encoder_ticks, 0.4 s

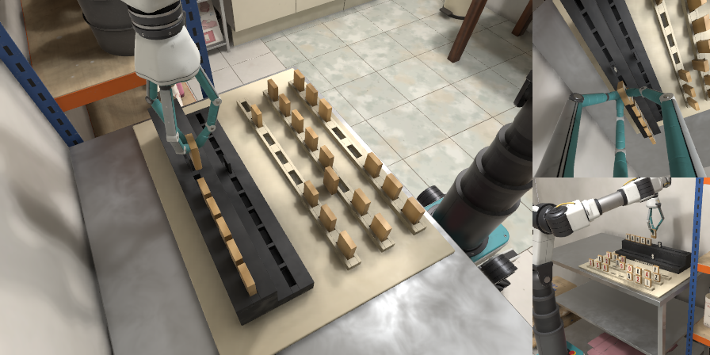R joints 111 30 -114 57 -70 83 82, 706 -197 1024, 7 2 -100, -51 86 -2, 6, tips 0 -7 198, 14 8 199, -5 0 198. Torso joints 336. Base. Camera 749 209 1457, -23 -53 -81, -89 46 -5
3313,2391,756,2695,1253,2995,2983,6,0,-7,198,14,8,199,-5,0,198,336,0,0,2048

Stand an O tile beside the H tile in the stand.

3268,2391,751,2695,1235,2946,2983,0,0,3,194,-5,-4,191,11,-4,192,336,0,0,2048
